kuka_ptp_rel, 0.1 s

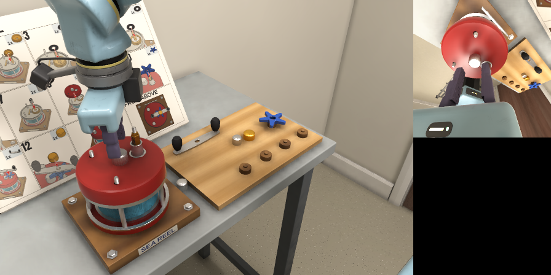R joints -38 40 -3 80 -17 71 143, 537 347 153, 0 -1 -100, 79 -61 0, 32. Torso joints 475. Camera 137 515 449, 62 -52 -59, -65 -76 -1

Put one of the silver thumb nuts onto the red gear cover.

PTP_REL {A1 0.91, A2 -0.45, A3 1.86, A4 -1.02, A5 -2.85, A6 2.40, A7 -9.38}
